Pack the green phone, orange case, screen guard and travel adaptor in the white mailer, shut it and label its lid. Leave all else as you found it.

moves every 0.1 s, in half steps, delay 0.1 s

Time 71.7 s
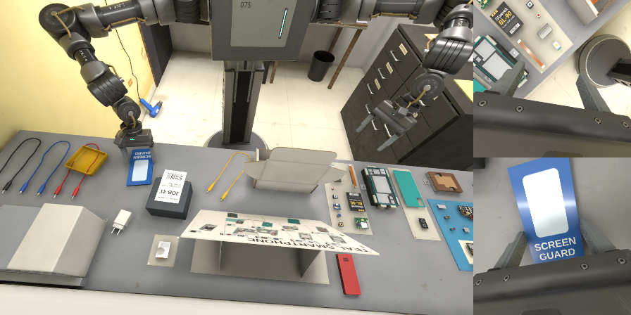C556 R422682361504594465401500489085e378592424 L627641364470594482449500586084e675561430

R506440510500494500500
R514428522500486500500
R528434536502476498500
R540446546502468498500
R554454541502464498500
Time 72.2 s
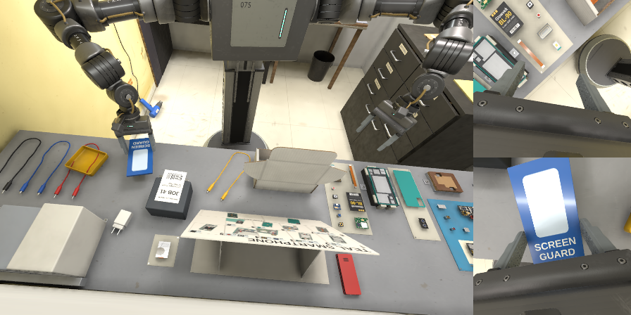C556 R426666367509594466403501476085e375587429 L627641364470594482449500586084e675561430

R566456531502464498500
R582460517500462500500
R594466505500462500500
R604474495502462498500e541492414
R608482489502464498500e553492405
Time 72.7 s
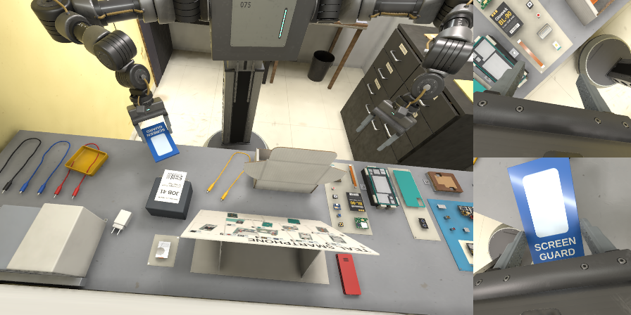C556 R446656372520594471416501445085e381585417 L627641364470594482449500586084e675561430

R608488483500466498500e561498405
R608492481500468498500e567498407
R610496481500470498500e575490409
R610498483500472500500e581484411
R608498485498474500500e587490419
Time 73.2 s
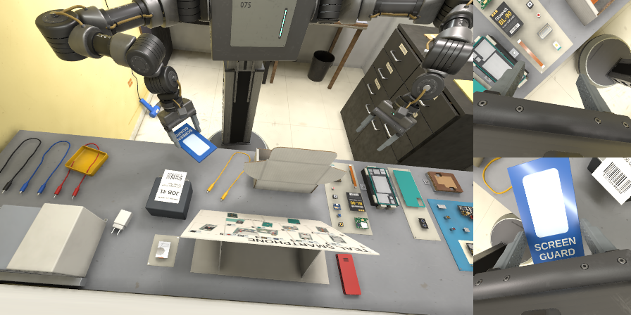C556 R475654368528594479436502423085e399583392 L627641364470594482449500586084e675561430

R608500487498474500500e587496427
R608502487500474498500
R608502487500474498500
R608502487498474500500
R608502487498476500500
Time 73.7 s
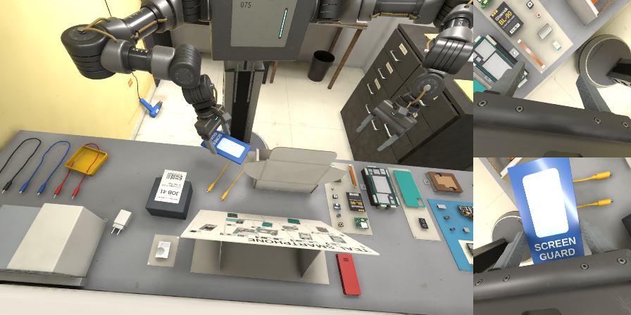C556 R504654364532594486456502410085e425583375 L627641364470594482449500586084e675561430

R606502485498476500500
R606502481498476498500
R604502479498476498500
R604504477498476500500e600496481
R602506475500478500500e602492485
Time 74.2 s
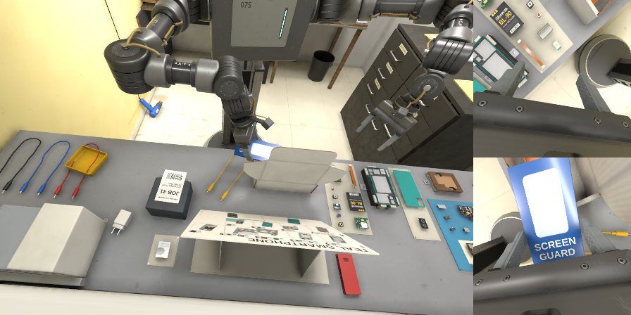C556 R532655360535593493478501403085e451584367 L627641364470594482449500586084e675561430

R594504473498480500500
R572502479498484500500
R548500484498490500500
R522500492500494500500
hold
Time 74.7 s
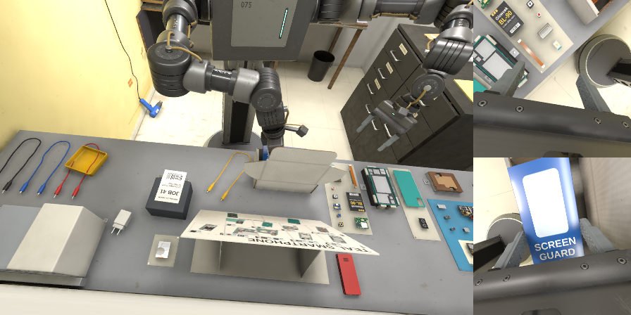C556 R552656355535594498492500400085e469583366 L627641364470594482449500586084e675561430

hold
hold
hold
R500500500
hold
R498500502
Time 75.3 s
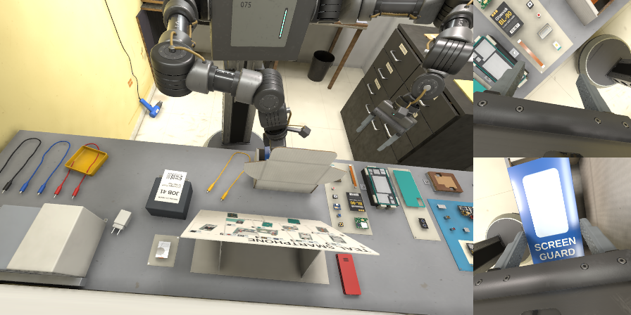C556 R552656354535594498493500400085e469583366 L627641364470594482449500586084e675561430

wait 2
R500500500
hold
R498508496
R494520486
R492534482
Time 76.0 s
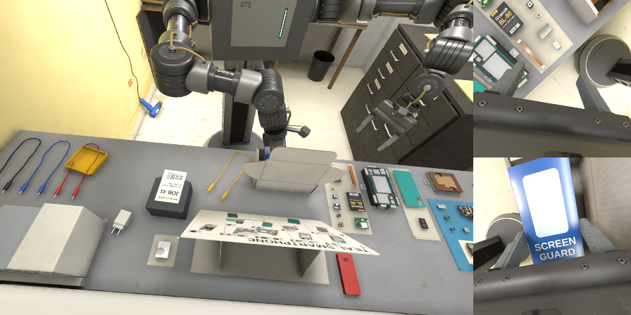C556 R552657354535594498493501400085e469584366 L627641364470594482449500586084e675561430

R492546486
R496552492
R498556498
R500548500
R500538502
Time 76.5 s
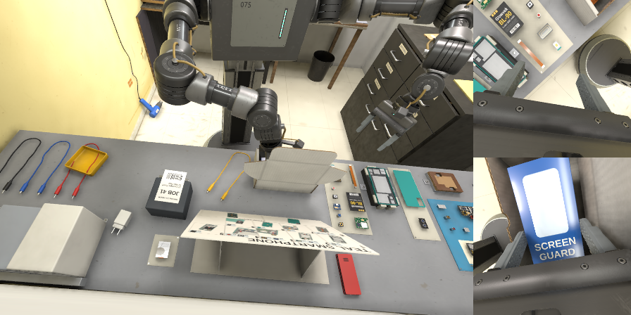C556 R551670351535594498493501400085e469592367 L627641364470594482449500586084e675561430

R500528500
R500522500
R500516500
hold
R500500500498500500508
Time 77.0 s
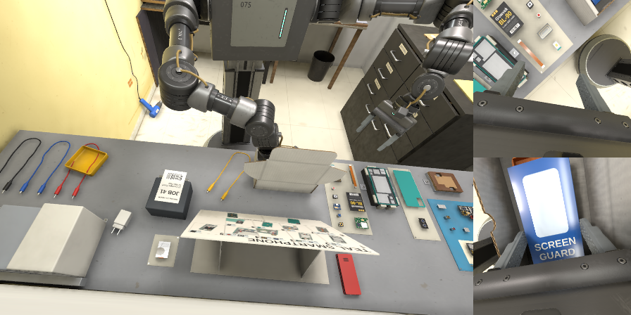C556 R551677351535594498493501400085e469596367 L627641364470594482449500586084e675561430

hold
hold
hold
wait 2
R500478502
R500456502
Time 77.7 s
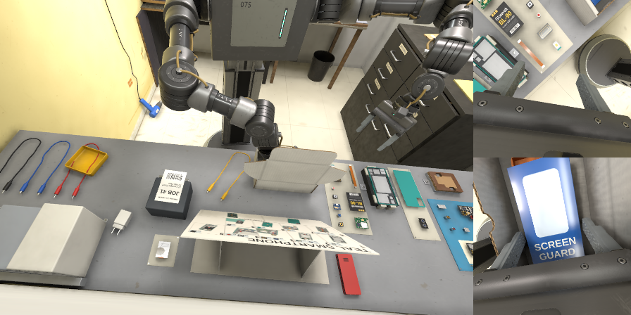C556 R551676351535594497493500400093e469595367 L627641364470594482449500586084e675561430

R500434500
R498422502502502500500
R496412510
R490412520500504500467
R466424534500516500500
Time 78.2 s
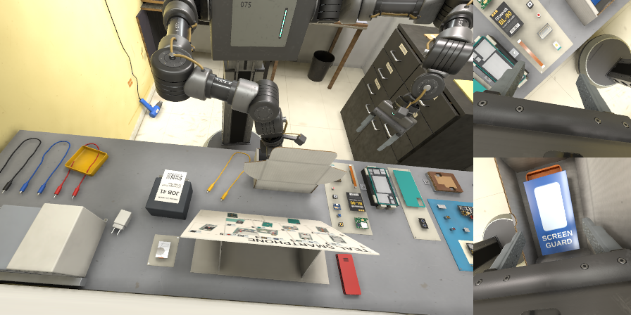C556 R550657353535594497492500400093e466582366 L627641364470594482449500586084e675561430

R438440545500528500500
R416450541500534500500e418456507
R406452531500534500500e414442513
R402454517500534500500e414444519
R402458507500534500500e414438527
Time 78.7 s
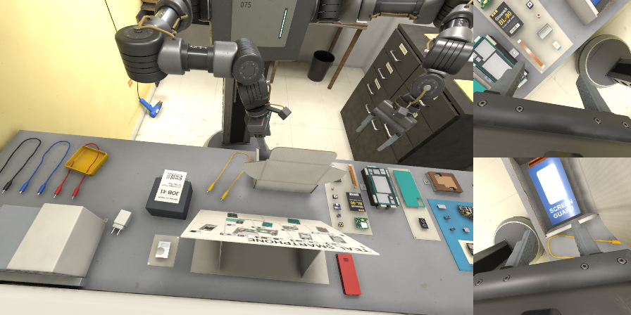C556 R531642362533593487466499406060e446570369 L627641364470594482449500586084e675560430

R398462495502536500500e412446533
R396468487502536500500e412462537
R392474479500536500500e414478539
R394478471500534500500e418470545
R396484465500534500500e424474547
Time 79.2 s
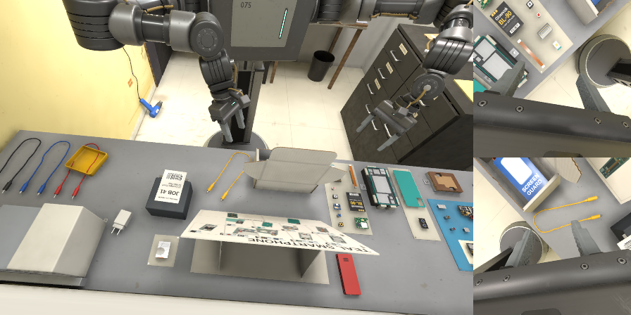C556 R504633359528593477438500422060e423559379 L627641364470594482449500586084e675561430

R396490461500536500500e430490545
R398498457500536500500
R401502451500536500500
R401510447500536502500
R403516447500536502500
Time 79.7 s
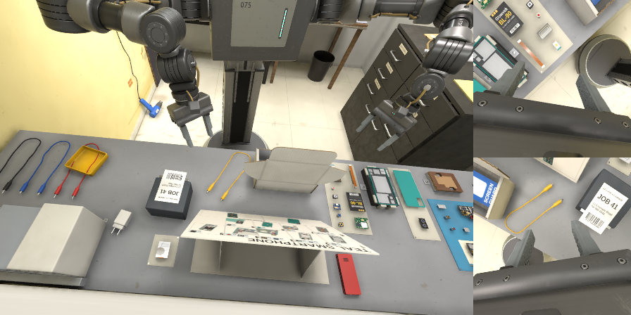C556 R477631347520593469416500446060e406561389 L627641364470594482449500586084e675561430

R407522445498536500500
R409528443498536500500e472518520
R411534443500536500500
R413536441500536500500
R417544441498536502500
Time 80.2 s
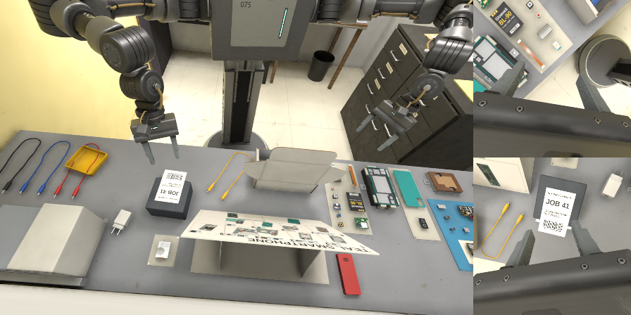C556 R453639332509593465403500476060e399567394 L627641364470594482449500586084e675561430

R421548441498534502500
R425552441498536500500
R427556441498536500500
R431562443498536500500
R435564445498534500500
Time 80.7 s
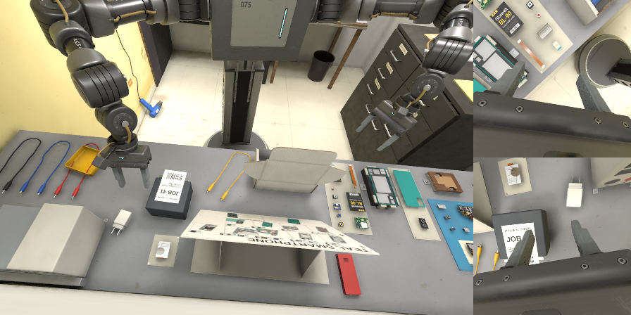C556 R432652317497593463400500508060e402575390 L627641364470594482449500586084e675561430

R445566449498530500500
R456566458498524502500
R476560472498514502500
R494546486
R502524494
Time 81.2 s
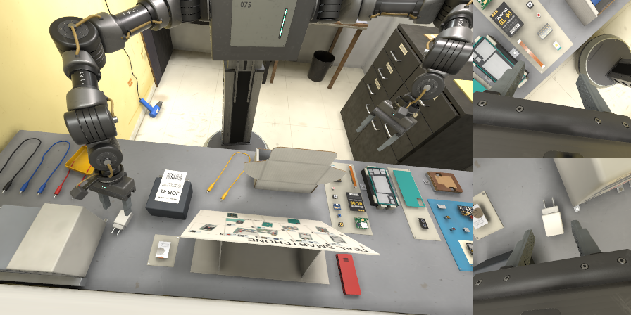C556 R420669306489593464404500529060e408585385 L627641364470594482449500586084e675561430

R502508498500500500500
hold
hold
hold
hold
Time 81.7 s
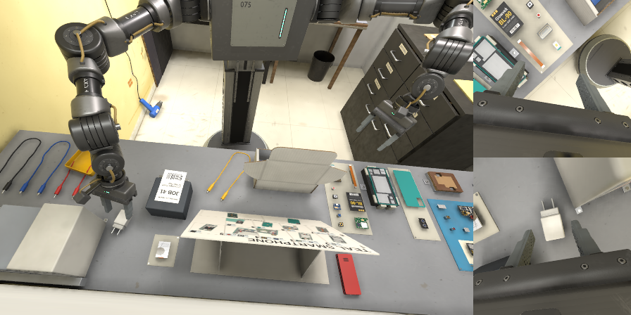C556 R420671306489593464404500529060e409585385 L627641364470594482449500586084e675561430

R500514498
R500530494
R500542492
R498542490
R498534494
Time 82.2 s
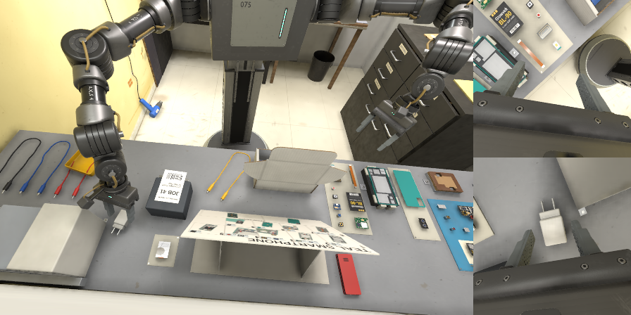C556 R420679304489593465404500529060e411590383 L627641364470594482449500586084e675561430

R498524496
R500514498
R500504500
hold
R500498500500502500497
R500500500500502500497
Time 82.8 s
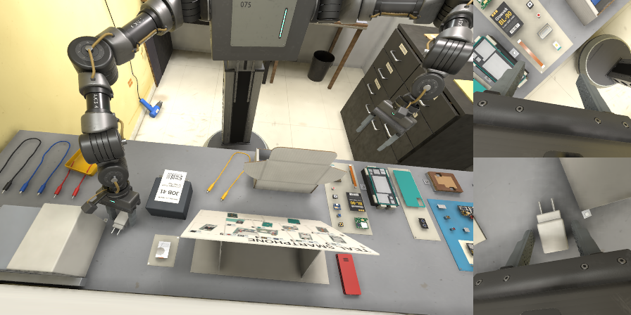C556 R420682304489593464404500529060e413592382 L627641364470594482449500586084e675561430

hold
R500500500
R500498500500500500497
R500498500500500500497
hold
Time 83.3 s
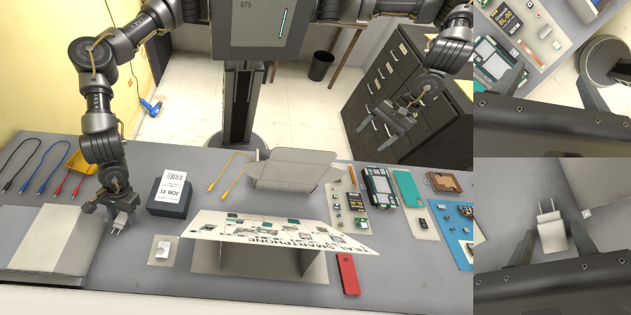C556 R420682303489593465405500530054e413592382 L627641364470594482449500586084e675561430

R500500500500500500497
hold
R500500500500498500497
hold
R500500500500500500497
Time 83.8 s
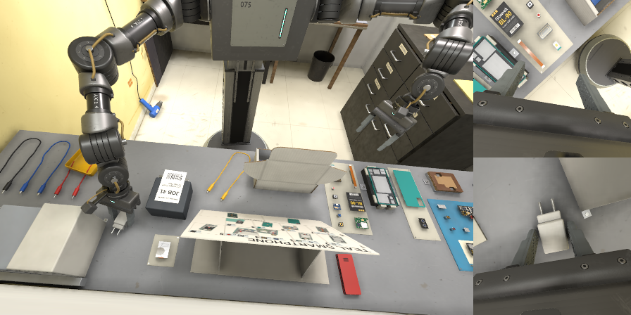C556 R420682303489593464404500529048e413592382 L627641364470594482449500586084e675561430

hold
R500500500500500500497
hold
R500500502500500500497
hold
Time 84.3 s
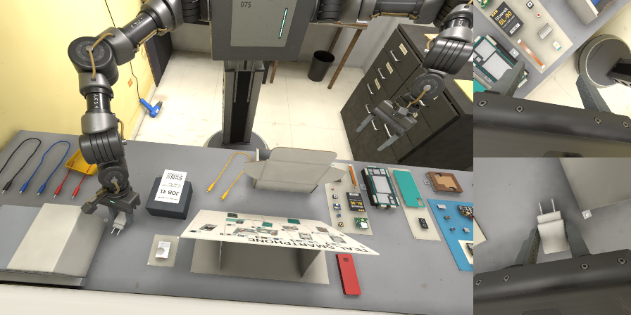C556 R420682303489593464404500530039e413592382 L627641364470594482449500586084e675561430

R500500500500500500497
hold
R500498500498500500497
hold
R500500500500500500497
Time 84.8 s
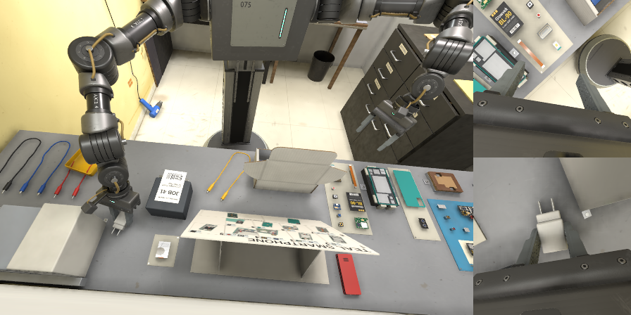C556 R420682304489593464404500530037e412592383 L627641364470594482449500586084e675561430

R500500500500500500497
R500500500500500500497
R500500500500500500497
R500500500500500500497
R500500500500500500497
R500496500500500500497 L498498498500502500460
R500480500500500500497 L486486486498508500460
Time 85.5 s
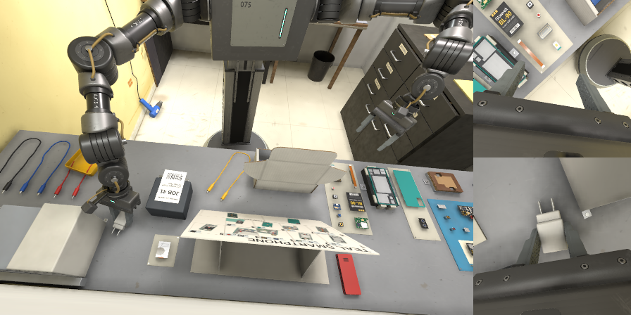C556 R420682303489593464404500530037e412592382 L627641364470594482449500586084e675560430

R500462502500500500497 L470470472494514498460
R504442508500496500497 L454454456490524498460
R514428518500492500497 L443444443490530500460
R532424534500482498497 L437438437488534500462
R549432553500474500497 L435438437488534498500
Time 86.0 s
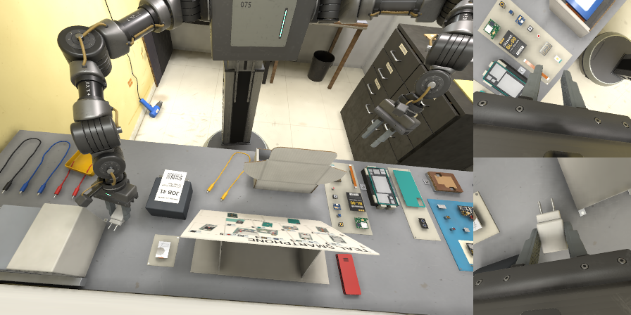C556 R422668306490592463403500525037e406583386 L617631354467593482466506594017e666553419

R561436563500470500497 L437438437488534498500
R567438565502468500497e470460530 L437436435488534500500
R569444565502466500497e480460522 L439438437488532500500
R575448563502466500500 L441444443488530500500
R579452563502468498500 L454456456490524500500
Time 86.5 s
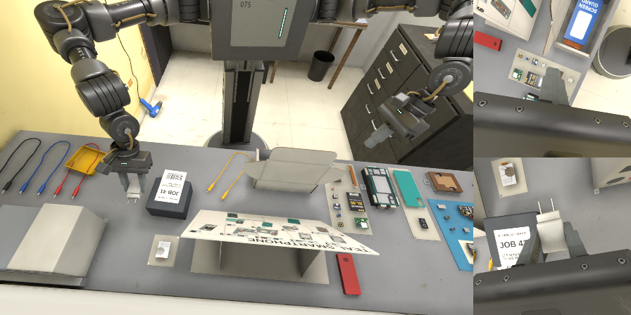C556 R439652322501592462400500497037e399574393 L600615337463591483497517599000e648544406

R581456563502468498500 L470468470492516500500
R587462561502468500500 L486484484496508500500
R593466559502466500500
R597476555502466500500
R599482553500468500500
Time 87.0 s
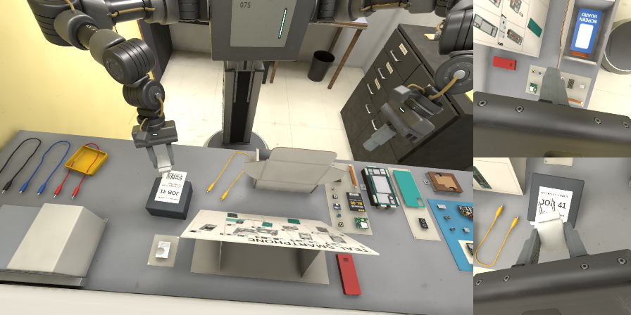C556 R461642338512593464405500468037e402568391 L594609331461591484507521598000e643542404

R601488549500468500500e544480466
R602494545502466500500e552482463
R606500541502466500500e558488459
R608506537500468498500e568498457
R606512531500468498500e568502459
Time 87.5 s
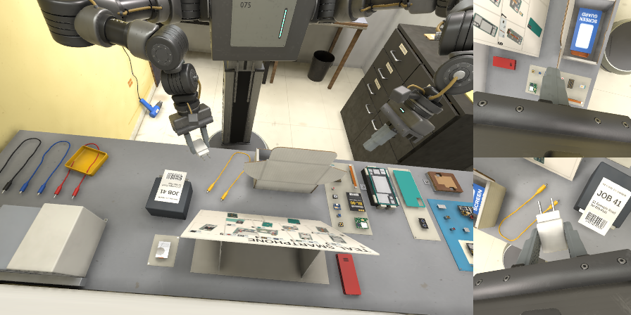C556 R488640350522593469419500442037e416565381 L594609331461591483507521598000e643542404

R606516527500468500500
R604518521500468500500
R606522517500468498500
R606526511500468498500
R606528507500468500500
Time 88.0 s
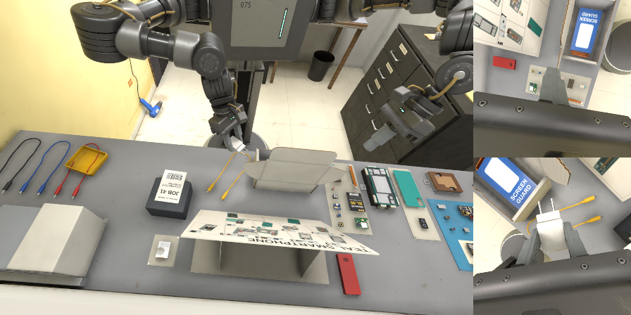C556 R516645356530593477439500421037e438569371 L594609331461591483507521598000e643542404

R604528501500468500500
R604530497500468498500e588518483
R598530493500470498500e582522487
R590526491498472500500e582520493
R570520491498478500500
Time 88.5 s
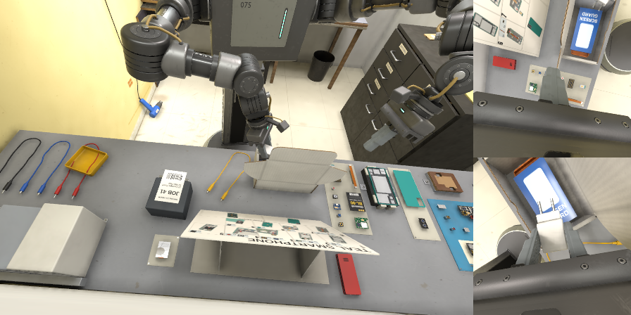C556 R543653355535593487464501407037e462575367 L595609331461591483507521598000e643542404

R548514492500484500500
R524504494500492498500
hold
hold
hold
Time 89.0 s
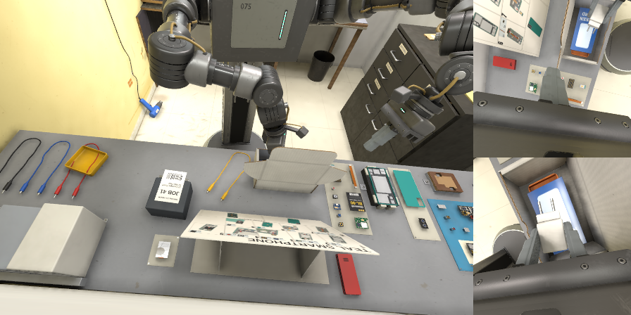C556 R552656354537593490474500403037e467577367 L594609331461591483507521598000e643542404

R494518496
R488538494
R490554494
R494560498
R498554500
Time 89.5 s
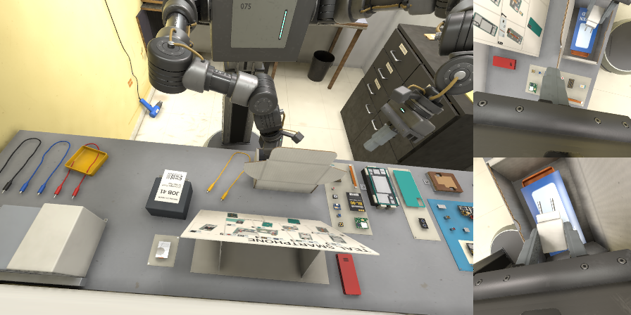C556 R550664353536593490474500404037e467584366 L594609331461591483507521598000e643542404

R500542500
R502532500
R500524502
R498514502
R498504500500500500511
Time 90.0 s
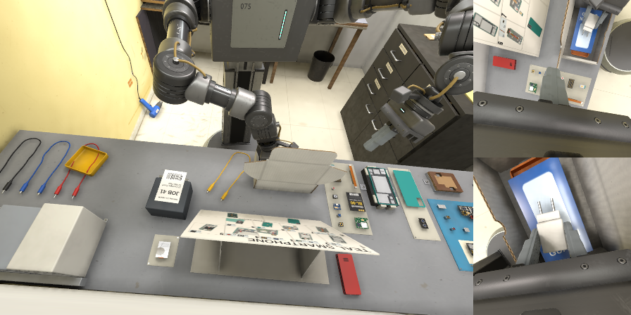C556 R550674353537593490474500403037e467590367 L594609331461591483507521598000e643542404

hold
hold
hold
hold
hold
R500478500 L478500502
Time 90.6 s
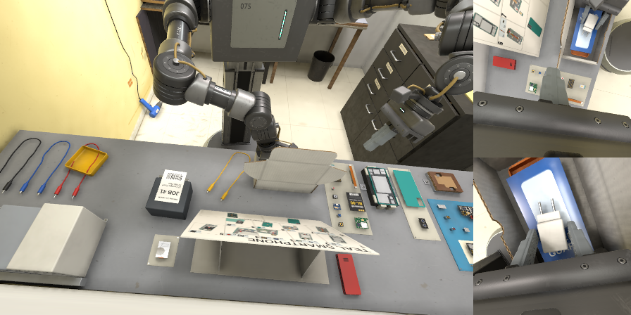C556 R550674353537593490474500403048e467590367 L594609331461591483507521598000e643542404

R500454500 L454498504
R500430500 L428498505
R498416502 L412500507
R498406510 L400504507
R490406518500498500482 L400506507
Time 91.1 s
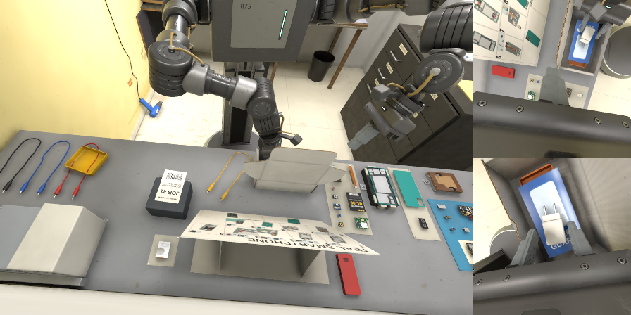C556 R550658353537593490474500404048e465577366 L578609332461591484507521598000e635542399

R462416518500494502500 L404508507
R430426513498490502500 L412508507
R418430501498490502500e420442517 L430506505
R416428487498488502500 L452504506
R418432469500488502500 L478504504
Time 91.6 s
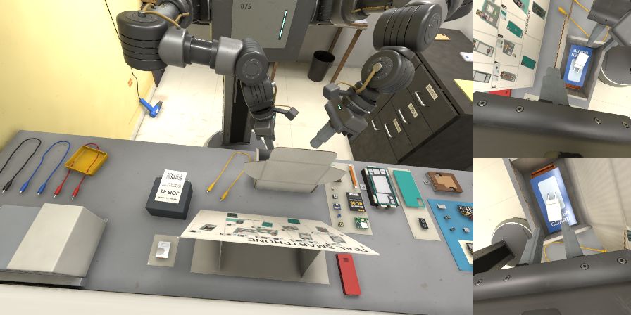C556 R536637356536593491480498402030e449562370 L556611334462591484507521598000e624543394

R422448453500488502500
R435484437498488502500 L502500500
R447516429498488502500
R465534440500492502500 L500500498
R482532458500494502500
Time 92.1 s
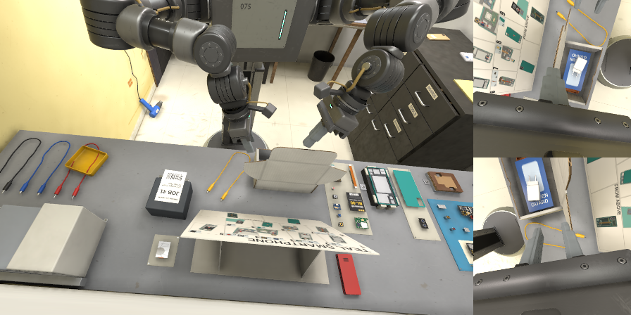C556 R519631341536593494491497400030e439561373 L555611334461591483507521598000e623543393

R496520480
hold
hold
hold
L498512502
